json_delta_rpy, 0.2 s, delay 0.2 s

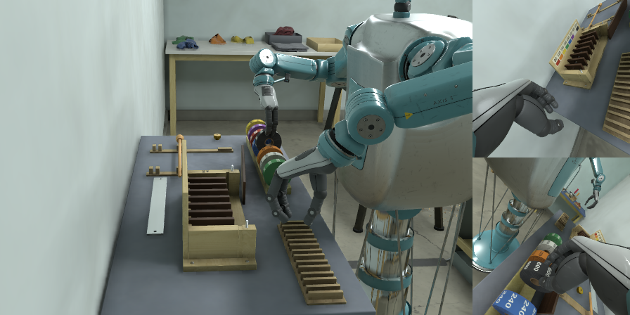R 289 -344 128, 0 0 -100, -1 100 0, 19, tips 15 28 125, 24 62 125, 7 63 125. L 350 423 204, 0 0 -100, -88 48 0, 24, tips 15 -27 124, 24 -66 125, 6 -67 126. Base. Camera 531 1236 601, -8 -94 -34, -100 8 3

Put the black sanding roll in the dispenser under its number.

{"right": {"position": {"x": 14.5, "y": 19.2, "z": 25.6}, "grip": 0.05}}
